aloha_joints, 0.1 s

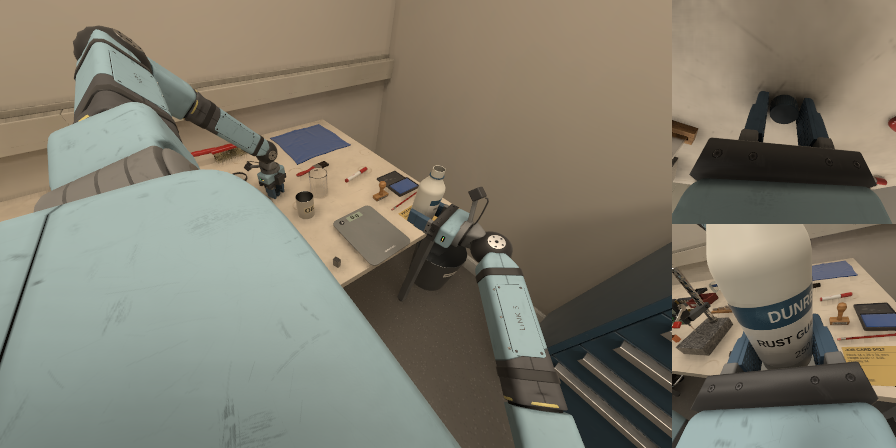R joints 38 -13 -48 69 -81 51 -73, 526 301 183, -19 98 0, 98 19 1, 57. L joints 12 101 -62 89 108 -41 -81, 301 795 14, 0 0 -100, 90 43 0, 37. Torso joints 276. Camera 111 66 576, 38 58 -72, 84 -55 0
[0.205, 1.756, -1.080, 1.546, 1.878, -0.722, -1.410, 0.39, 0.656, -0.235, -0.842, 1.203, -1.420, 0.886, -1.273, 0.60, 0.276]

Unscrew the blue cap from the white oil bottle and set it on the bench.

[0.204, 1.757, -1.080, 1.549, 1.876, -0.719, -1.407, 0.81, 0.656, -0.235, -0.842, 1.206, -1.420, 0.885, -1.272, 0.50, 0.276]
